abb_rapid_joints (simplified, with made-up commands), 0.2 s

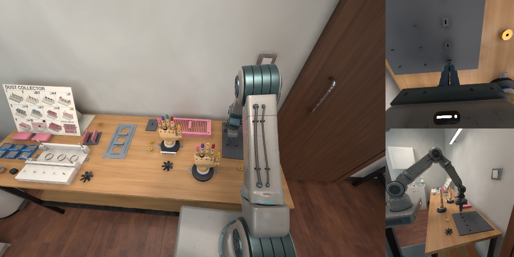R joints -8 47 -9 102 13 32 81, 576 8 58, 0 0 -100, -100 1 0, 2. Torso joints 556. Base. Camera 1 158 785, 66 7 -75, 10 -99 0
MoveAbsJ [-7.5,46.9,-9.0,102.2,12.9,31.9,81.2], v10, fine, tool0;
g_MoveTo 2.1;
Set_torso [556.0];
Set_base [0.0,0.0,0.0];

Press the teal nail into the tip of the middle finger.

MoveAbsJ [-7.7,46.2,-9.3,102.2,12.8,32.7,81.3], v40, fine, tool0;
g_MoveTo 0.1;
